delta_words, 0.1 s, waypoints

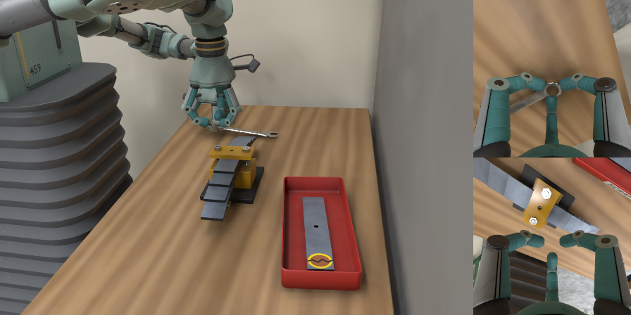R -60 356 901, 0 100 0, -21 0 -98, 27, tips 0 -22 132, 19 11 132, -18 11 132. L -97 509 1255, -8 100 2, -95 -9 29, 22, tips 0 20 132, 18 -9 130, -14 -9 130. Base. Camera 1368, -2 44 90, 100 4 0

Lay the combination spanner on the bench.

R right 0 tipaway 0t500500500i500500500m500500500 L down 6 tipaway 0 close 15t500492495i482509485m514502490 B500500500
